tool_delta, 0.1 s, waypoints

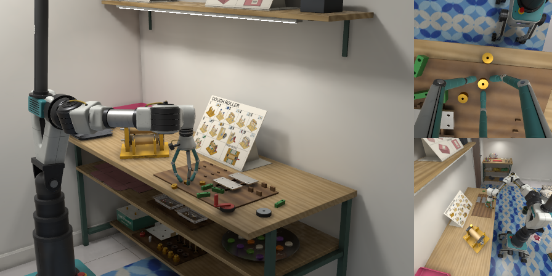R -92 840 2112, 0 100 0, -23 0 97, 37, tips 0 -25 200, 22 12 200, -22 13 199. Base. Camera 1663, 0 29 96, 100 1 0

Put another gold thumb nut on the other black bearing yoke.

R500500502500499501501t500500500i500500500m500500500 B500499500
